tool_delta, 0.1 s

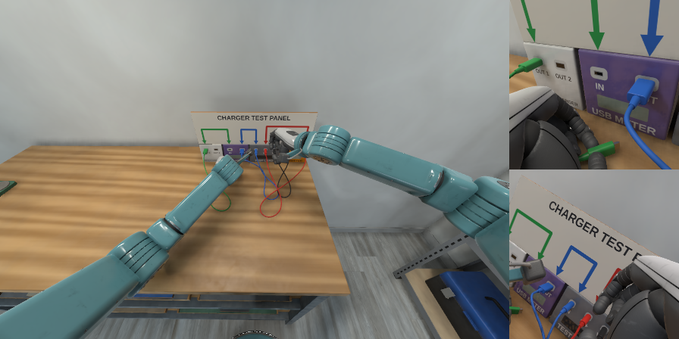R 57 343 444, -34 90 28, -19 -36 91, 11, tips 18 28 106, 17 65 108, 6 44 74. L -78 475 507, 36 82 45, 78 0 -63, 0, tips 18 -36 106, 19 -55 107, 6 -44 69. Base. Head 0 43. Camera 472, 0 68 73, 100 0 0

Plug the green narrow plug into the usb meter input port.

R500500500500500500501t500500501i500500500m500499500 L499500501500500500501t501492496i501507496m500500497 B500500500
